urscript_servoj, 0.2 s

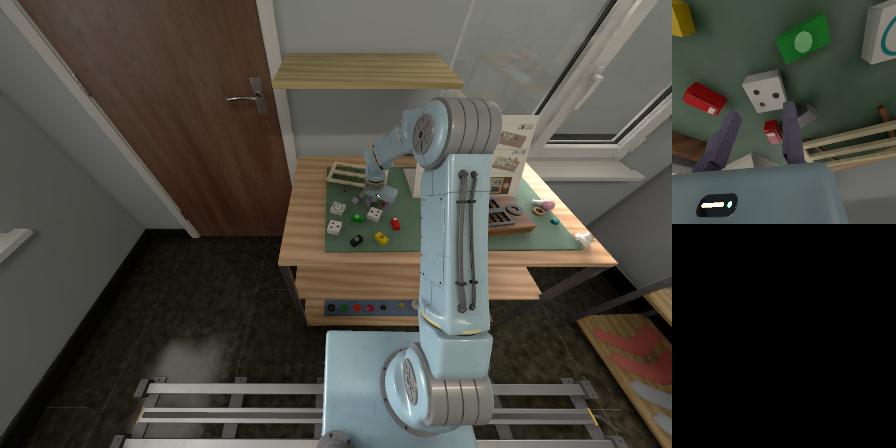R joints -2 38 8 98 -21 52 28, 589 71 64, 0 0 -100, 46 89 0, 51. Torso joints 414. Base. Camera 17 186 637, 64 1 -77, 2 -100 0
servoj([-0.0326, 0.6675, 0.1479, 1.7068, -0.3717, 0.9034, 0.4870])
rq_move(74)
set_torso([0.414])
set_base([0.000, 0.000, 0.0000])

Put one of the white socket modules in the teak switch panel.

servoj([-0.0367, 0.6726, 0.1486, 1.7072, -0.3703, 0.8973, 0.4899])
